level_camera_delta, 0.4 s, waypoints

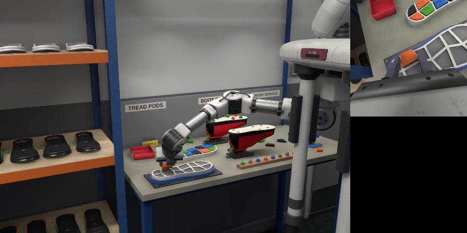R -43 530 1325, -13 70 70, 98 1 18, 45. Base. Camera 597, 0 23 97, 100 2 0

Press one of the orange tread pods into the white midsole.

R500514498500500500489 B500500500
